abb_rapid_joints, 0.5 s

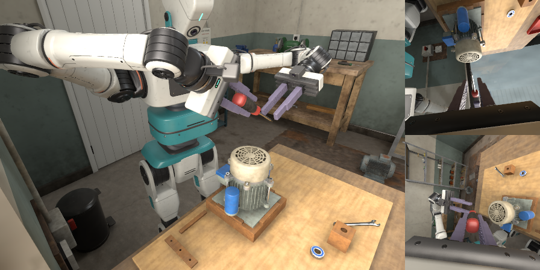R joints 131 44 -121 93 -10 61 20, 447 -45 391, -10 82 -56, 7 -56 -83, 29. L joints 94 65 -82 115 137 -48 -46, 431 69 337, 11 -89 -44, 99 12 0, 30. Torso joints 389. Base. Camera 808 -420 597, -73 49 -49, 57 82 -2
T_ROB_R: MoveAbsJ [131.4,43.5,-120.7,93.2,-10.5,61.3,20.3], vmax, fine, tool0;
T_ROB_R: g_MoveTo 28.7;
T_ROB_L: MoveAbsJ [94.3,65.0,-82.2,114.5,137.5,-48.0,-45.7], vmax, fine, tool0;
T_ROB_L: g_MoveTo 29.7;
Set_torso [389.3];
Set_base [0.0,0.0,0.0];

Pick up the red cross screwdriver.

T_ROB_R: MoveAbsJ [133.1,42.5,-122.5,92.6,-9.1,61.8,20.7], vmax, fine, tool0;
T_ROB_R: g_MoveTo 0.3;
T_ROB_L: MoveAbsJ [104.9,71.1,-84.7,109.9,136.3,-67.4,-28.5], vmax, fine, tool0;
